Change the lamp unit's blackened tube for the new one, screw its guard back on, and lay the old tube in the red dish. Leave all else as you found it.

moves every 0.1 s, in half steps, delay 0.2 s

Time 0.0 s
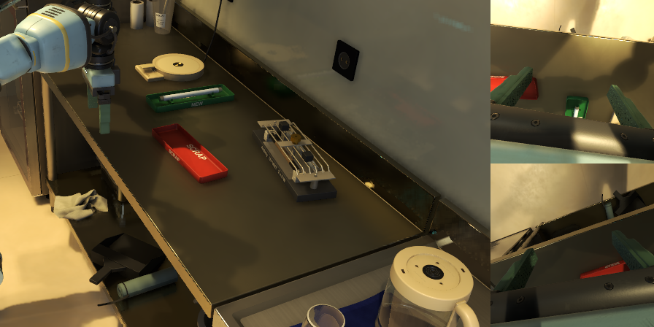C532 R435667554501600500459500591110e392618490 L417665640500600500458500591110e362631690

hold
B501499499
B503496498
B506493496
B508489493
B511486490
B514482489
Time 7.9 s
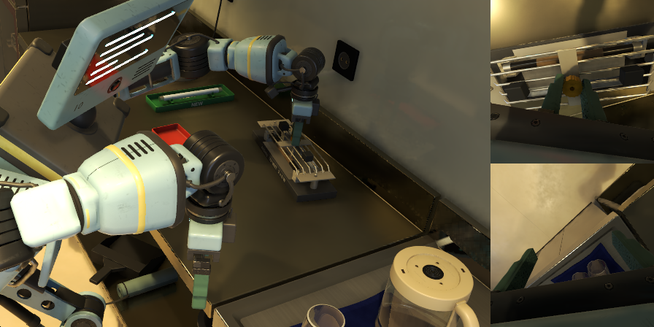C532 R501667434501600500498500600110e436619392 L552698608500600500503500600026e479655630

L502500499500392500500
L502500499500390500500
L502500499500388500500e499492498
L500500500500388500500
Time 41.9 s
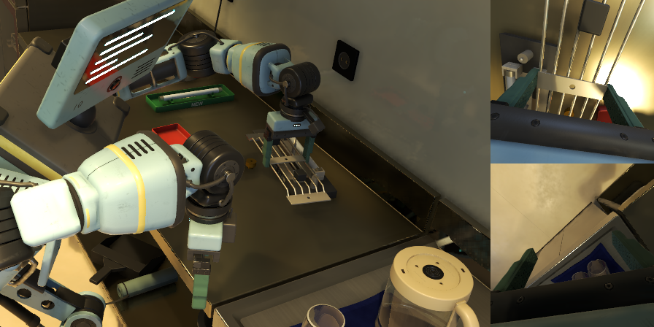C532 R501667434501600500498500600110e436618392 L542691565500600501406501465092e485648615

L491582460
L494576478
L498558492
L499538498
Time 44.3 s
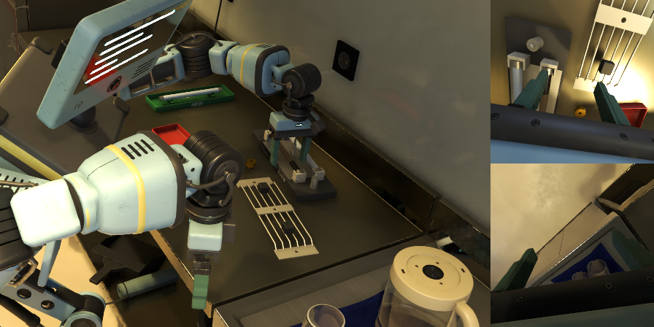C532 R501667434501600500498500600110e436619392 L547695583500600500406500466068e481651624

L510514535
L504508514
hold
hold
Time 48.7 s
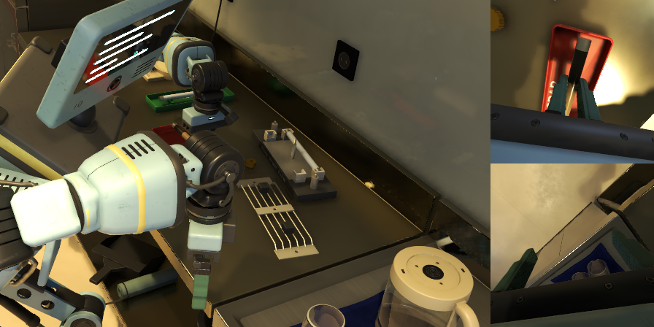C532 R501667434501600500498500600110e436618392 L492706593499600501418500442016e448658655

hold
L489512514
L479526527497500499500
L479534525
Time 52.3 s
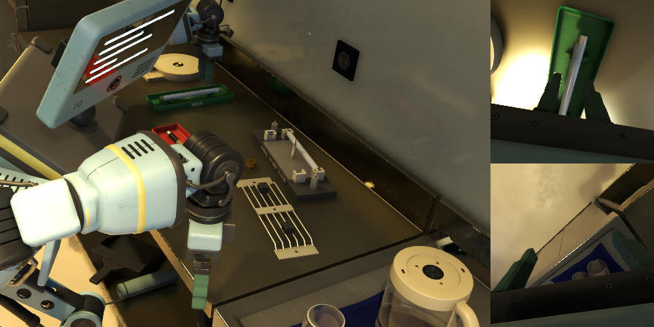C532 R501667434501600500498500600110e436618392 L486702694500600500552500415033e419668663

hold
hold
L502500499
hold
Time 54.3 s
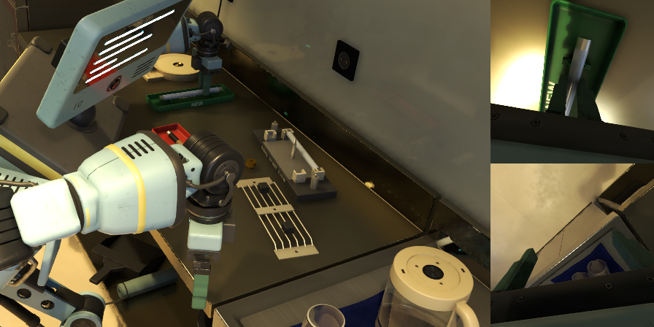C532 R501667434501600500498500600110e436618392 L486711694500600499552499415015e417670663

L547468430501518502500
L557476412501532502500
L559482407500544500500
L559486409499552498500
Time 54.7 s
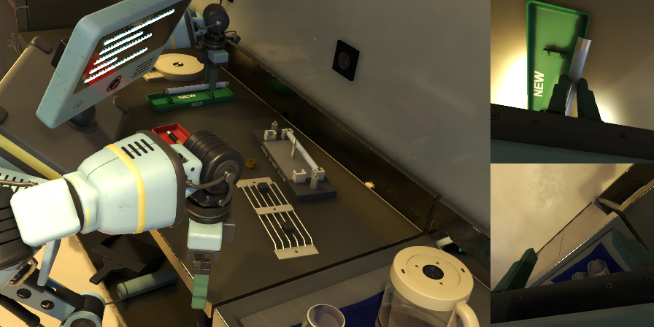C532 R501667434501600500498500600110e436618392 L494701682500600500544500410015e424668663

L560486406500556500500
Re500500500 L560486406500556500500e557484485
L559486407498556501500e560480481
L559484407498558501500
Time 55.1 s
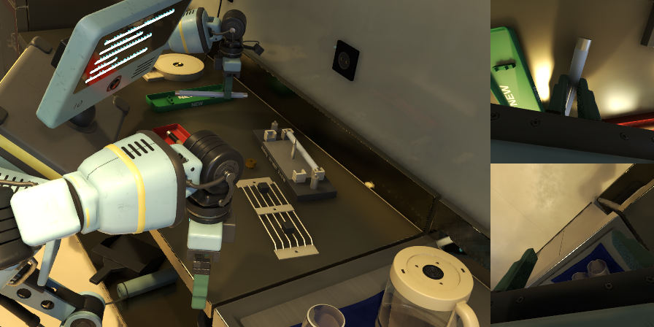C532 R501667434501600500498500600110e436618392 L505698664500600501510501401015e432667661

L559486409500558500500
L561486408499558498500
L560484406500556500500
L560484406500556500500
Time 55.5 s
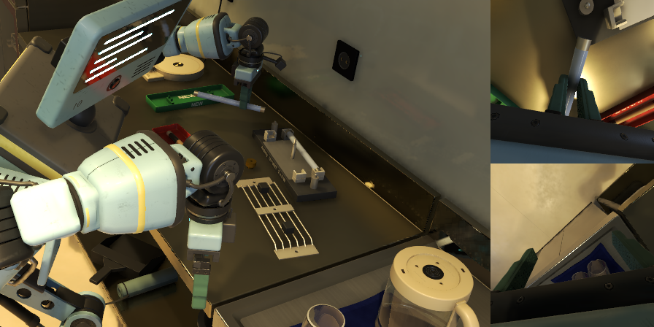C532 R501667434501600500498500600110e436618392 L520695641500600501462500408015e450663654

L559484409498558501500e572482451
L561486408498558501500e570482446
L559488409499554498500e564482438
L559494407499550498500
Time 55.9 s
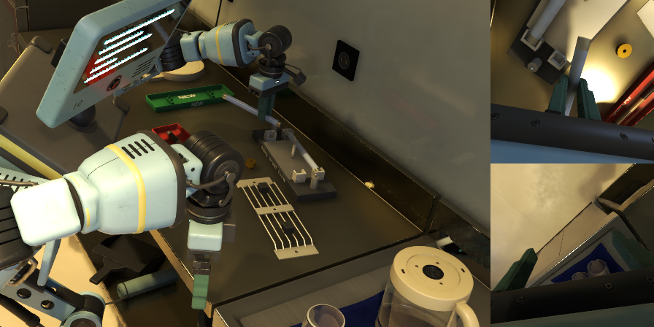C532 R501667434501600500498500600110e436618392 L532692623499600500430500429015e463660646

L554514416500538500500
L545536431500526500500
L527548459499514498500
L512546483
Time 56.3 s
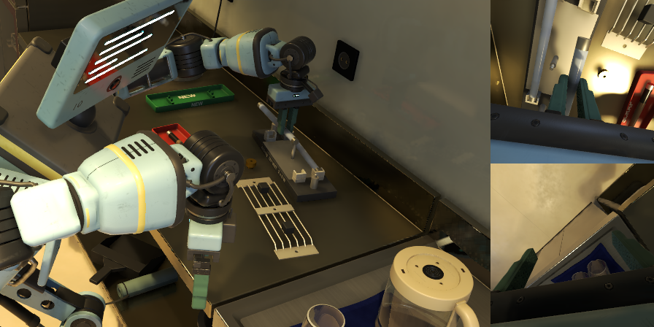C532 R501667434501600500498500600110e436618392 L546693602499600500408499461015e479658630

L503528497
L499508498500500500500
hold
hold
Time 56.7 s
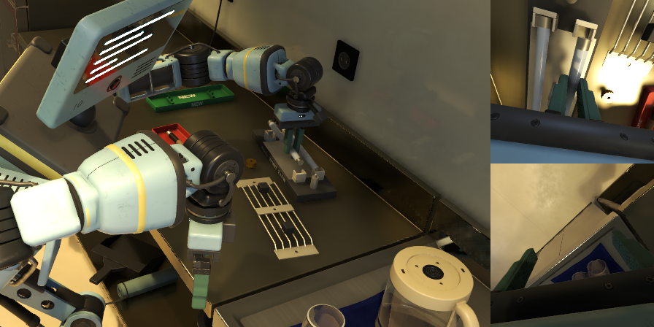C532 R501667434501600500498500600110e436618392 L549700598500600500406500465015e480661629

hold
hold
L499498503
hold
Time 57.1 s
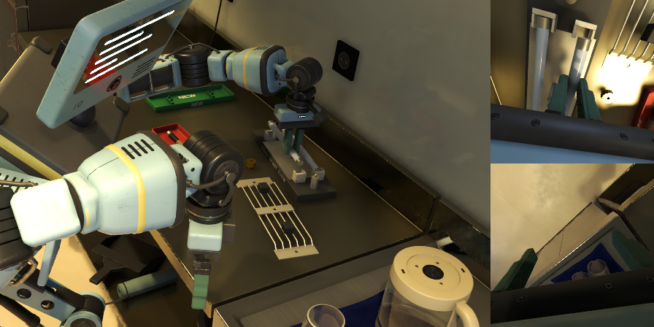C532 R501667434501600500498500600110e436618392 L549700598500600500406500465015e480661629

hold
hold
L500506496504500500500
L503512492508500503500
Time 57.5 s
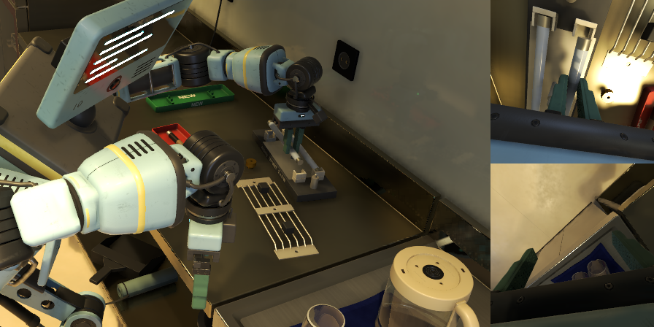C532 R501667434501600500498500600110e436618392 L549700598500600500406500465015e480661629

L503516492508500503500
L502516495508500503500
L500514496
L502510495
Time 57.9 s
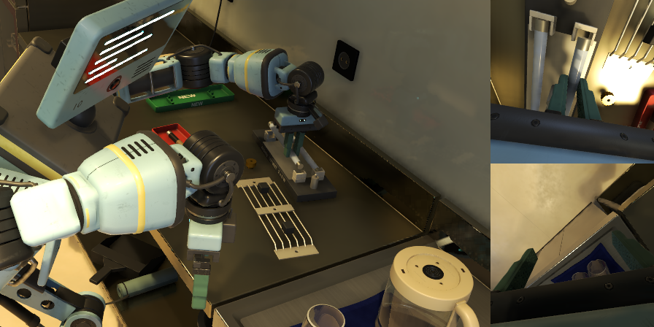C532 R501667434501600500498500600110e436618392 L549703597498600505406500465015e482662627

L502508495
L501506497499500498500
L499506498495500498500
L500508500492500497500
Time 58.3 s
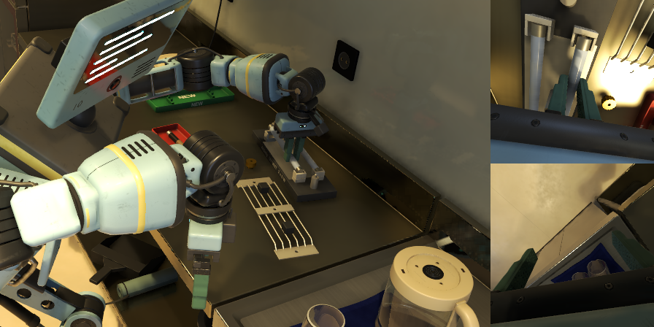C532 R501667434501600500498500600110e436618392 L549705595498600506406500465015e483663626

L500510500492500497500
L501510502495500498500
L501508502
hold
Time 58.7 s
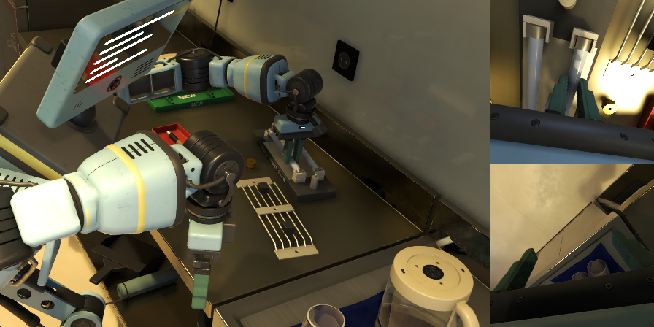C532 R501667434501600500498500600110e436618392 L549706595500600502406500465015e481664628

hold
L500502500500500500512
hold
L500500500
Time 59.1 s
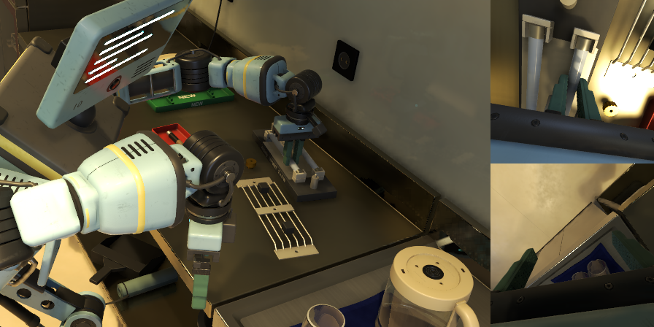C532 R501667434501600500498500600110e436618392 L550707596500600501406500465017e481665628

hold
L500486500
L500466500
L498456492
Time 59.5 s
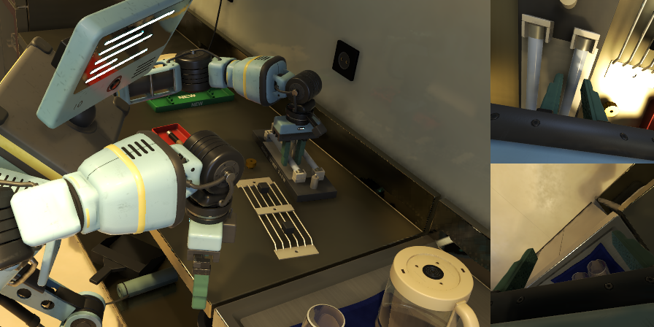C532 R501667434501600500498500600110e436618392 L549707596500600501406500465027e481664628

L494458478
L489468457500500500540
L483482429500500500540
L479492411500500500540
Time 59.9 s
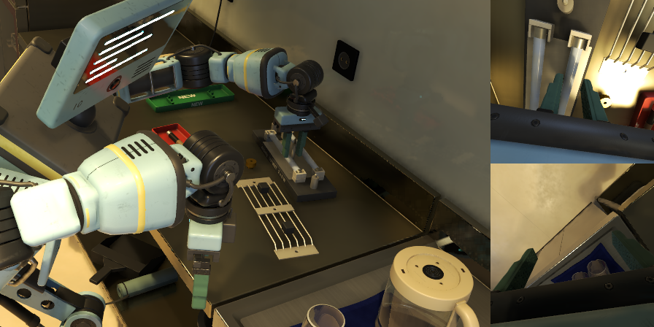C532 R501667434501600500498500600110e436618392 L549699594500600501406500465027e482661627

L478496404500500500540
L478500404500500500540e518488463
L477502403498500501531e520488458
L477510407e523498454
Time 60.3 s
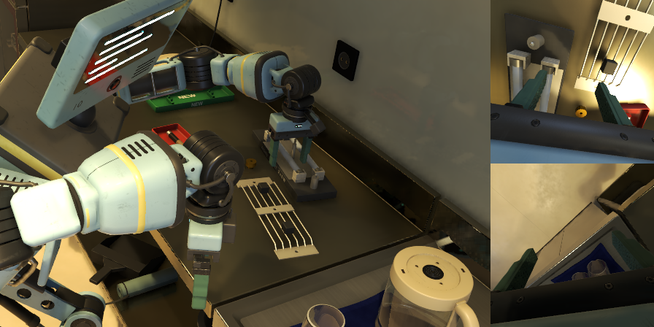C532 R501667434501600500498500600110e436618392 L545697576501600501406501465079e485660621

L480522413e520510458
L484530432
L491532460500502500500
L495528485
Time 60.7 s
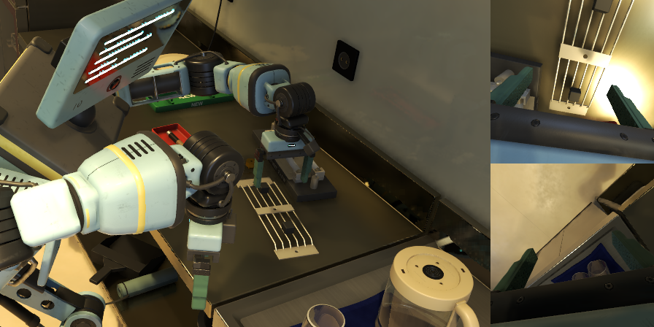C532 R501667434501600500498500600110e436618392 L540700553500600500406500465110e491660610

hold
hold
hold
L500520500
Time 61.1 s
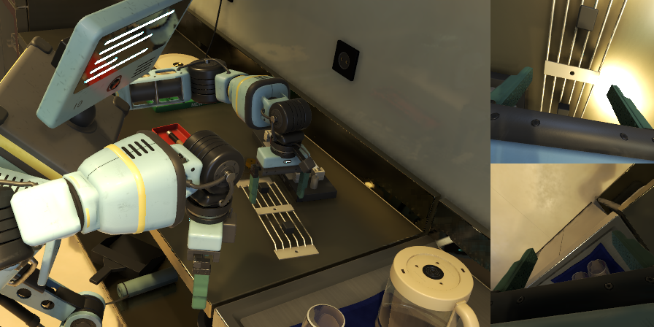C532 R501667434501600500498500600110e436618392 L539704550500600500406500466110e491662609

L501540502500498500500
L501546502
L500538500
L499526498
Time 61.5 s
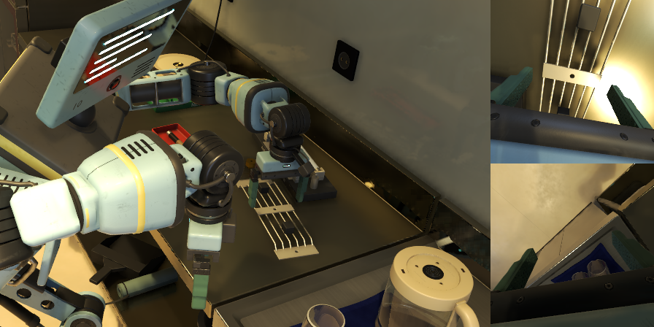C532 R501667434501600500498500600110e436618392 L539709550500600500406500465110e491664609

L500516500
hold
hold
L500500500500500500474
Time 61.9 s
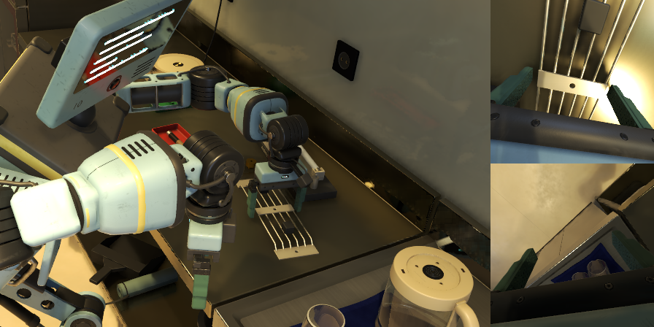C532 R501667434501600500498500600110e436618392 L539715550500600500406500465110e491667610

hold
hold
hold
L500496500
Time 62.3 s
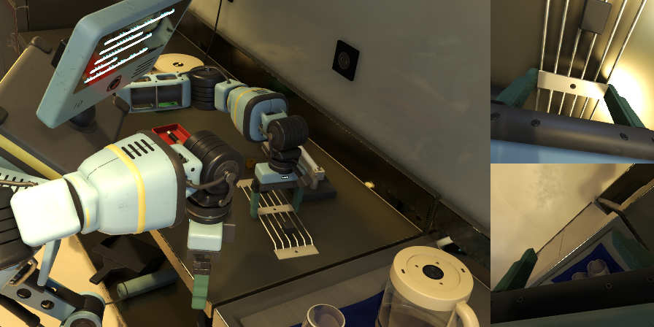C532 R501667434501600500498500600110e436618392 L539715550500600500406500465092e491667610

L500484500
L501464502
L502438508
L504418518
